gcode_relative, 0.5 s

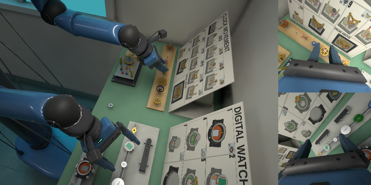R 468 -355 986, 60 -22 -77, -71 -59 -39, 94. L 642 11 974, 66 9 -74, 13 -99 -1, 32. Base. Camera 478 -520 1520, 8 58 -81, 100 -6 5

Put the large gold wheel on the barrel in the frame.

T2 G91 G1 X6.7 Y-5.1 Z-31.2 A-0.2 B-0.2 C-1.5 S32.0
